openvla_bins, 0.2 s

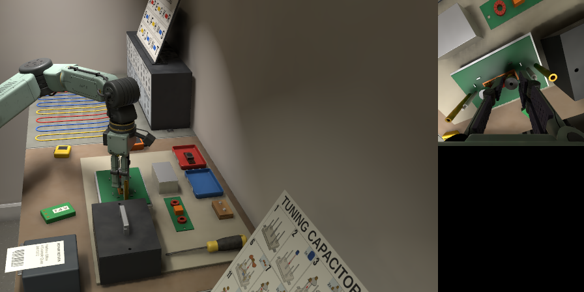R -259 87 1246, -8 89 45, -13 44 -89, 31. Base. Camera 750, 7 -89 -45

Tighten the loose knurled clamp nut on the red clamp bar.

127 128 127 134 52 90 66 128 128 128
